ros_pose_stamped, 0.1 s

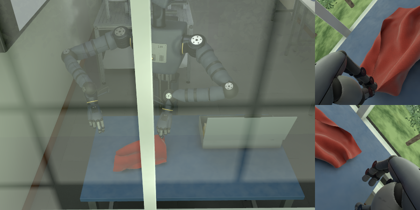R 521 -205 137, 0 0 -100, 82 57 0, 40, tips 15 19 124, 24 74 125, 6 74 125, -10 40 67, -21 39 59. L 446 121 93, 0 0 -100, -100 5 0, 0, tips 12 -40 124, 23 -45 124, 7 -50 126, -10 -43 56, -22 -42 51. Base. Camera 1681 477 1272, -76 -23 -60, -28 96 -2
right_pose: {position: {x: 0.5211, y: -0.2046, z: 0.1367}, orientation: {x: 0.465, y: 0.885, z: 0.000, w: 0.000}}
right_gripper: {position: 0.0399}
right_thumb: {thumb_x: 0.0153, thumb_y: 0.0191, thumb_z: 0.1239}
right_index: {index_x: 0.0235, index_y: 0.0743, index_z: 0.1251}
right_middle: {middle_x: 0.0059, middle_y: 0.0737, middle_z: 0.1248}
right_ring: {ring_x: -0.0099, ring_y: 0.0402, ring_z: 0.0666}
right_little: {little_x: -0.0213, little_y: 0.0393, little_z: 0.0593}
left_pose: {position: {x: 0.4464, y: 0.1209, z: 0.0927}, orientation: {x: 0.690, y: -0.723, z: -0.002, w: 0.001}}
left_gripper: {position: 0.0000}
left_thumb: {thumb_x: 0.0124, thumb_y: -0.0401, thumb_z: 0.1245}
left_index: {index_x: 0.0227, index_y: -0.0451, index_z: 0.1239}
left_middle: {middle_x: 0.0073, middle_y: -0.0496, middle_z: 0.1264}
left_ring: {ring_x: -0.0100, ring_y: -0.0430, ring_z: 0.0558}
left_little: {little_x: -0.0219, little_y: -0.0418, little_z: 0.0510}
base: {forward: 0.0000, left: 0.0000, turn_left: 0.000}

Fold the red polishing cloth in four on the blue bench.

right_pose: {position: {x: 0.5210, y: -0.2045, z: 0.1368}, orientation: {x: 0.465, y: 0.885, z: 0.000, w: 0.000}}
right_gripper: {position: 0.0402}
right_thumb: {thumb_x: 0.0154, thumb_y: 0.0188, thumb_z: 0.1240}
right_index: {index_x: 0.0235, index_y: 0.0744, index_z: 0.1251}
right_middle: {middle_x: 0.0059, middle_y: 0.0740, middle_z: 0.1249}
right_ring: {ring_x: -0.0098, ring_y: 0.0403, ring_z: 0.0663}
right_little: {little_x: -0.0209, little_y: 0.0388, little_z: 0.0586}
left_pose: {position: {x: 0.4465, y: 0.1209, z: 0.0929}, orientation: {x: 0.690, y: -0.723, z: -0.002, w: 0.001}}
left_thumb: {thumb_x: 0.0185, thumb_y: -0.0700, thumb_z: 0.1103}
left_index: {index_x: 0.0186, index_y: -0.0333, index_z: 0.1182}
left_middle: {middle_x: 0.0043, middle_y: -0.0342, middle_z: 0.1174}
left_ring: {ring_x: -0.0101, ring_y: -0.0433, ring_z: 0.0557}
left_little: {little_x: -0.0215, little_y: -0.0418, little_z: 0.0510}
